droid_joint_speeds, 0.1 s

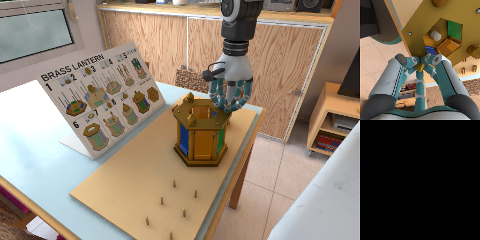R joints 14 15 129 0 36 38, 444 -95 184, -1 0 -100, 62 -78 0, 18, tips 0 -16 146, 16 -5 146, 10 14 146, -11 14 146, -16 -5 146. Torso joints 693. Camera 146 329 488, 63 -52 -58, -64 -77 -1

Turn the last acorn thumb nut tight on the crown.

[0.00, 0.01, -0.02, 0.00, 0.02, 1.99, 0.98, 0.000, 0.000, 0.000, 0.000, 0.000, 0.000, 0.000, 0.000, 0.000, 0.000, 0.000, 0.000, 0.000, 0.000, 0.000, 0.000]
